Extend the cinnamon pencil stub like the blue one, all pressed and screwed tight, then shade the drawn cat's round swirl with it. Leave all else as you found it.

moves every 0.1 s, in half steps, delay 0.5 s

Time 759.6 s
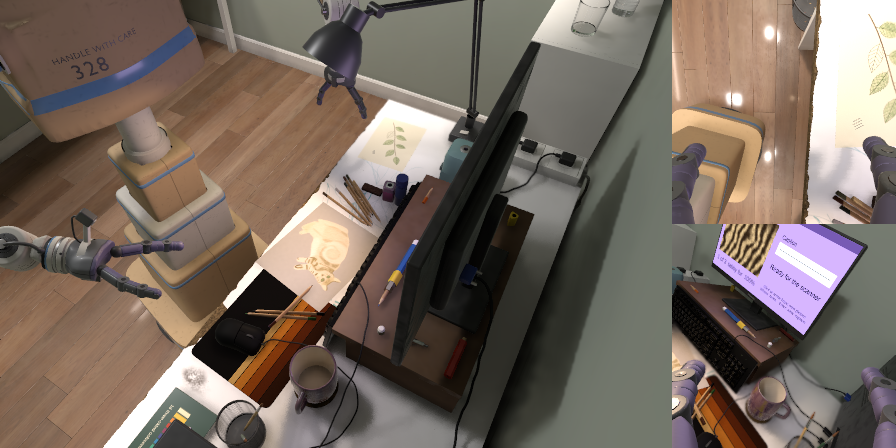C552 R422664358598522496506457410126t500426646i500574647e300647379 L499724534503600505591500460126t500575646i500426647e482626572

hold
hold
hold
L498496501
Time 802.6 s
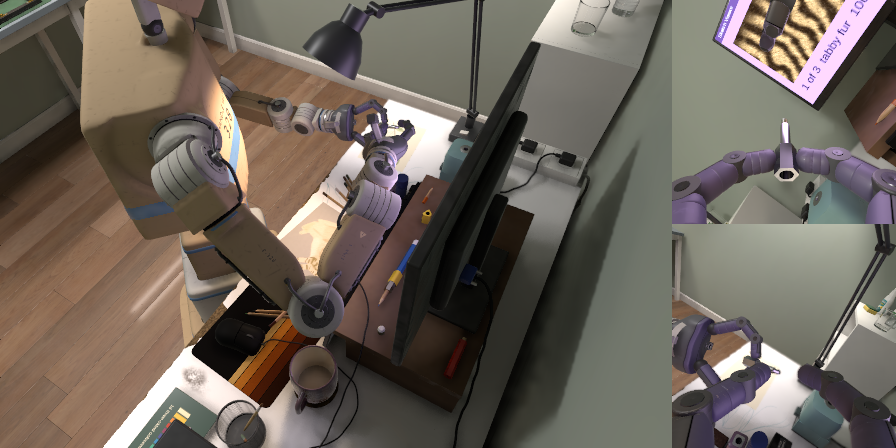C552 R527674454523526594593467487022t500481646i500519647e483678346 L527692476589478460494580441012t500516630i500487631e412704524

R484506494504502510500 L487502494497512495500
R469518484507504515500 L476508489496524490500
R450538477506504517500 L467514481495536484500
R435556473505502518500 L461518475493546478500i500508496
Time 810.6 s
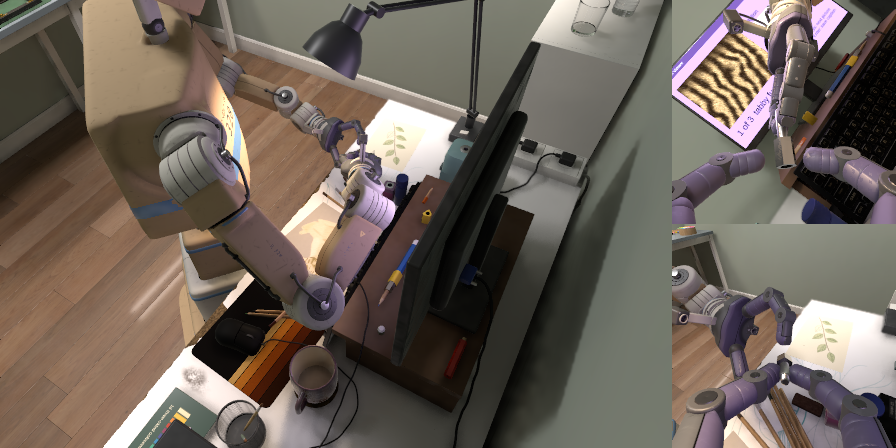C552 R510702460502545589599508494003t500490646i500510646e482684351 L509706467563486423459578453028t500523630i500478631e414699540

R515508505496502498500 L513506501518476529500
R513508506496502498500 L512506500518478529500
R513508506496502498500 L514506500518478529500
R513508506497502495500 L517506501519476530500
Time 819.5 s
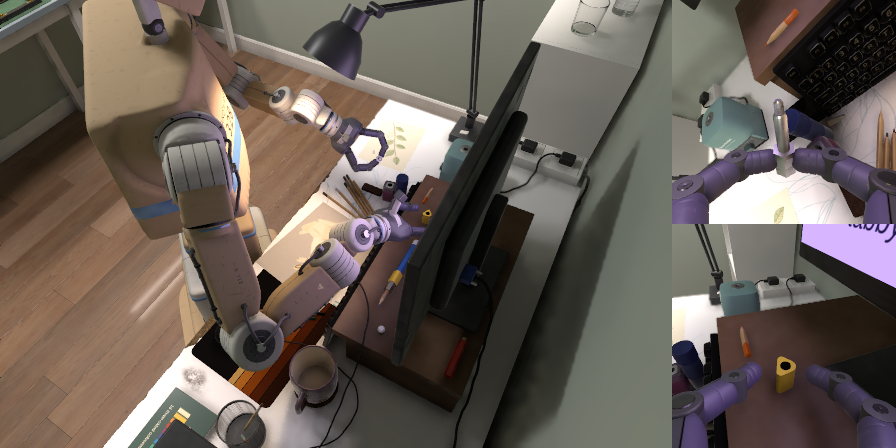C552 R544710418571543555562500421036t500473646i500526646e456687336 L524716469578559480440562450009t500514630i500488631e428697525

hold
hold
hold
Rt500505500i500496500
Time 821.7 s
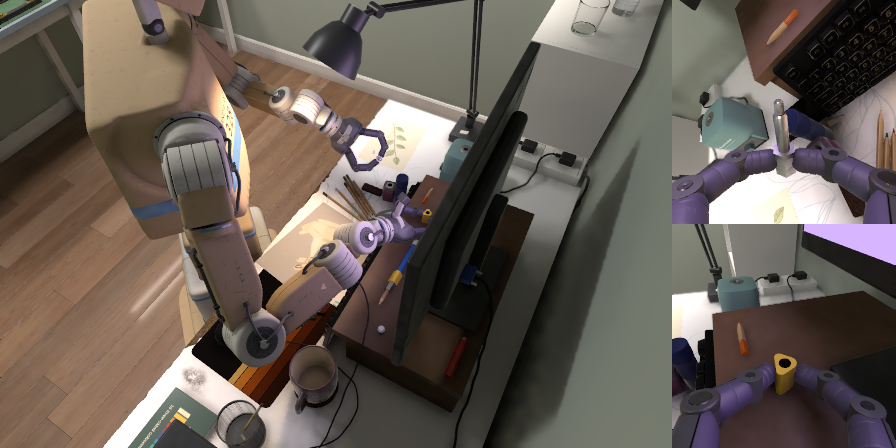C552 R545713419571544556562500421012t500487646i500515646e456689338 L524716469578559480440562450009t500514630i500488631e428697525

R484448520526490496500
R462450541541490490500
R440460562551490484500
R425480583555488482500e425548553
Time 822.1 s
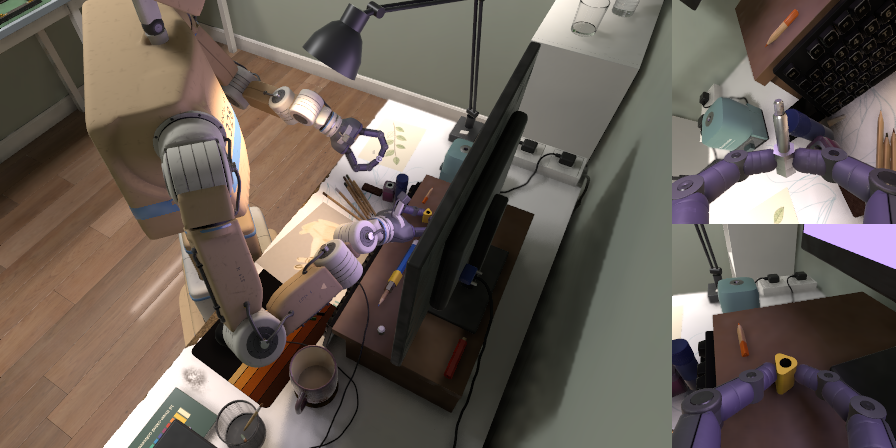C552 R545712419571543556562500421012t500487646i500516646e457689338 L524716469578559480440562450009t500514630i500488631e428697525

R423500594551482484500e443546563
R433512600551476487500e473540569 Le508496505
R442514599550470489500
R458506579541474493500
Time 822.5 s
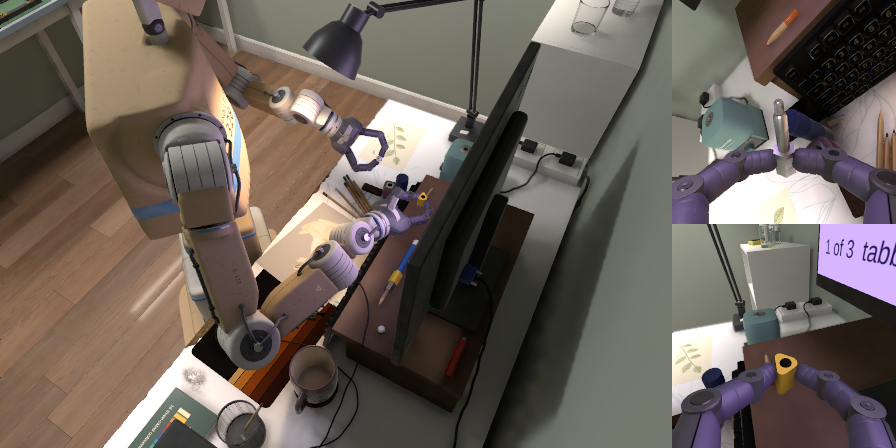C552 R540703425569527568567513427012t500487646i500516646e454689337 L524716469578559480440562450009t500514630i500488631e428697525

R471500554531480497500
R483496530518488498500
hold
hold
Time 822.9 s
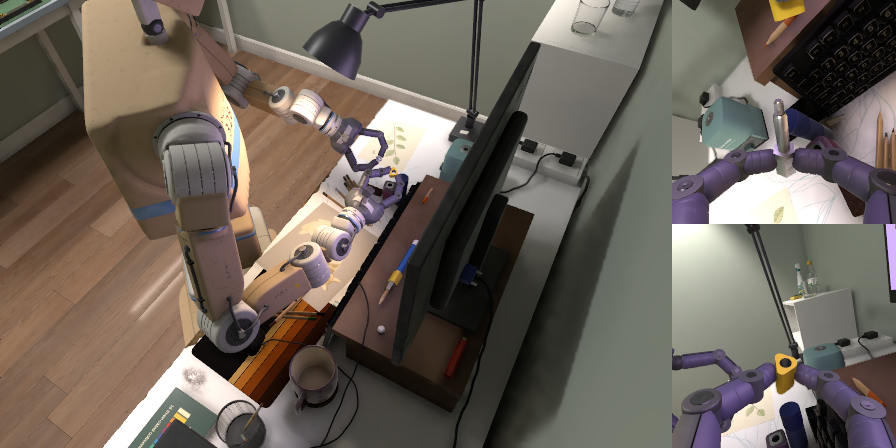C552 R526702445559493580578530445012t500487646i500516646e442698349 L524716469578559480440563450009t500514630i500488631e429697525

hold
hold
hold
hold
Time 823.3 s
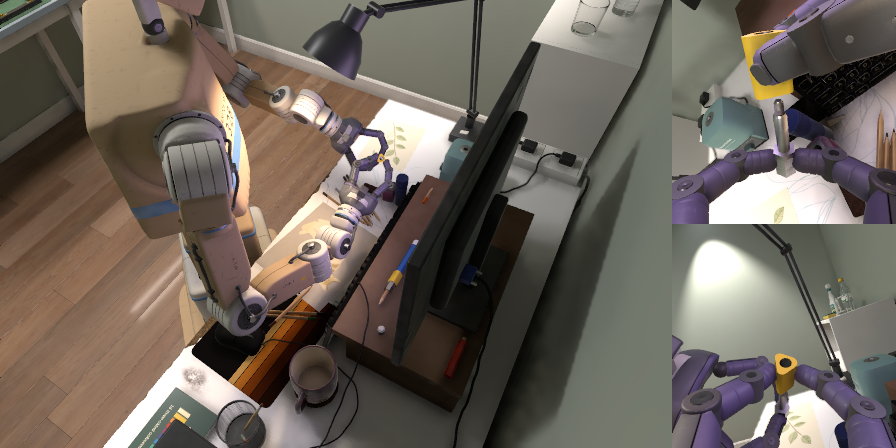C552 R521702455549475584584537461012t500487646i500516646e445702359 L524716469578559480440562450009t500514630i500488631e429697526

R500498500
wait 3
R496498500501500497500
R494502502501502497500
R494504506501504497500
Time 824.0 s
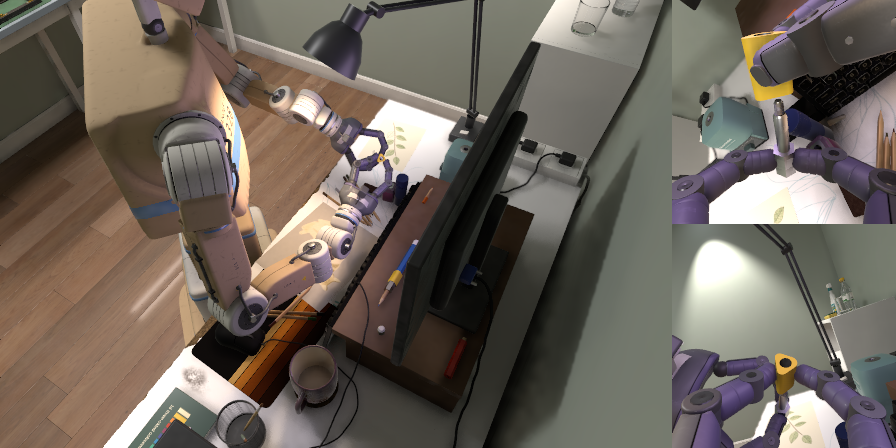C552 R521702455549476584585537462012t500487646i500516646e445702359 L524716469578559480440562450009t500514630i500488631e429697526

R495506508
R496506509
R498504508
R498504508
R498506508
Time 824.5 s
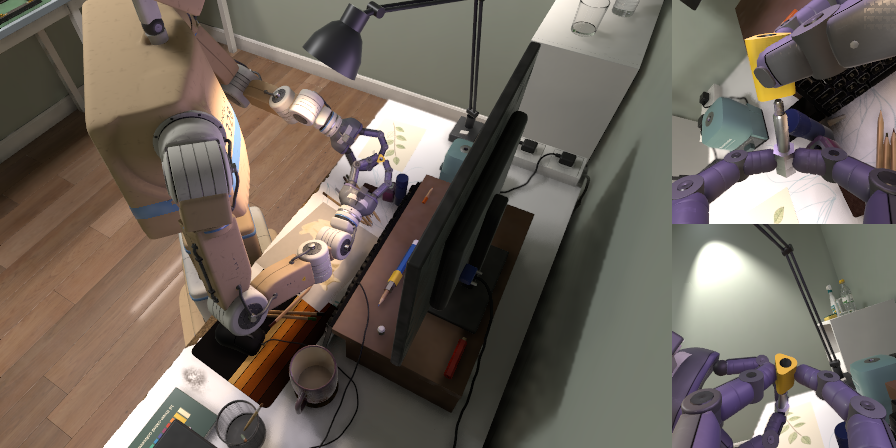C552 R521703455549475583585536461012t500487646i500516646e445702359 L524716469578559480440562450009t500514630i500488631e429697526

R499506510
R499504510
R498506508
R496506509
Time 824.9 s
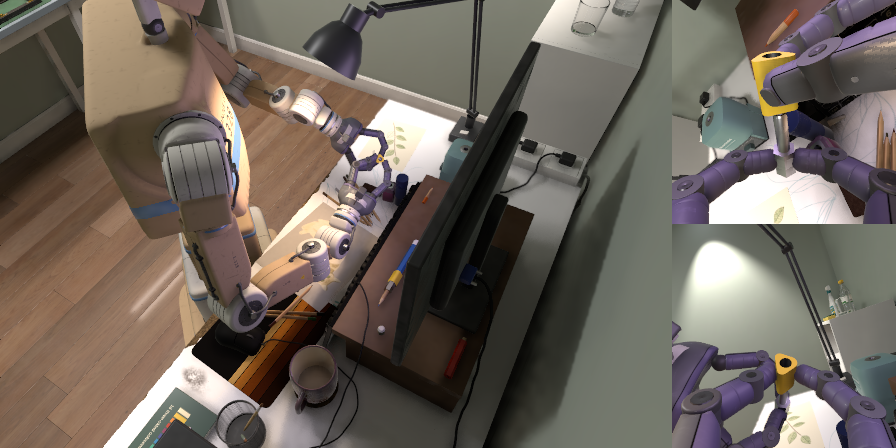C552 R520705456550474583585536460012t500487646i500516646e444703361 L524716469578559480440562450009t500514630i500488631e429697526

R496504509
R498504508
R500504507
R498504508
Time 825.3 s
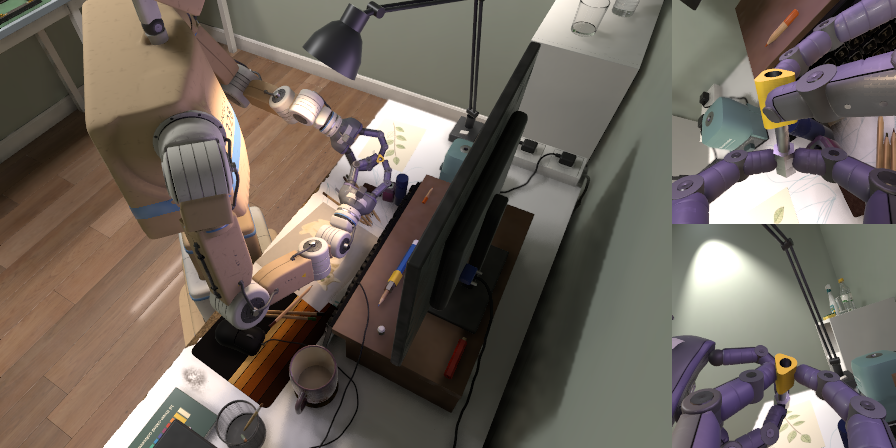C552 R521706458550474583584536460012t500487646i500516646e445703363 L524716469578559480440562450009t500514630i500488631e429697526

R499506510
R499506510
R498506508
R498506508
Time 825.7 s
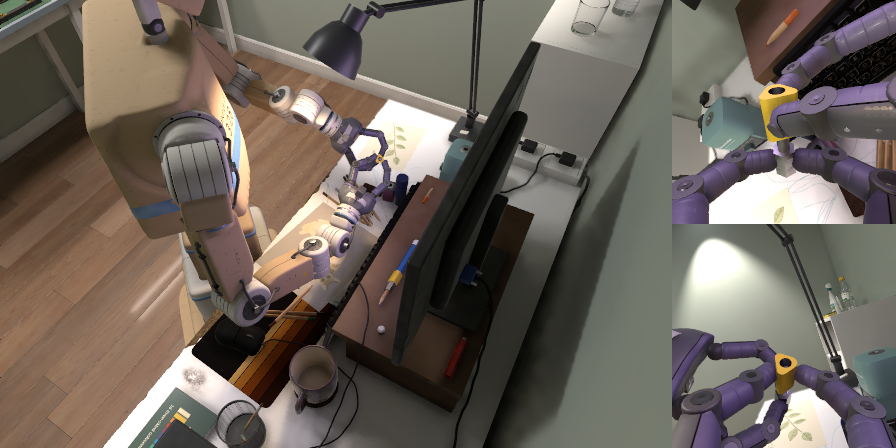C552 R520708460550474583585536460012t500487646i500516646e446703365 L524716469578559480440562450009t500514630i500488631e429697526

R497502507
hold
R498498501
hold
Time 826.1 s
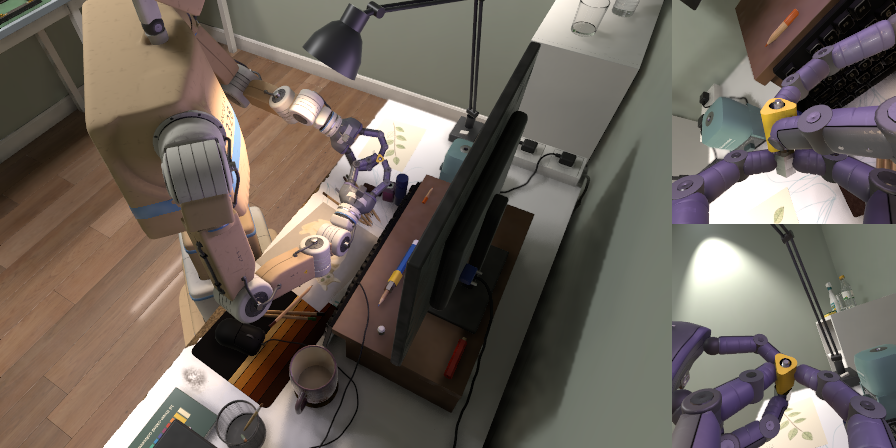C552 R521710462550474583585536460012t500487646i500516646e446704367 L524716469578559480440562450009t500514630i500488631e429697526

hold
Rt500504498i500493498
Rt500501500i500499500
Rt500498500i500502500
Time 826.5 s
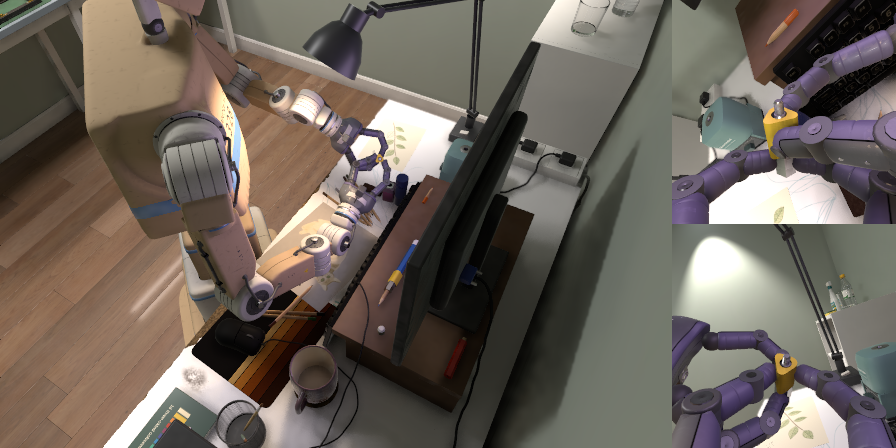C552 R521710463550474583584536460012t500487646i500516646e447704368 L524716469578559480440562450009t500514630i500488631e429697526

Rt500496500i500504500
Rt500489500i500508500
Ri500507500
Rt500494500i500503500
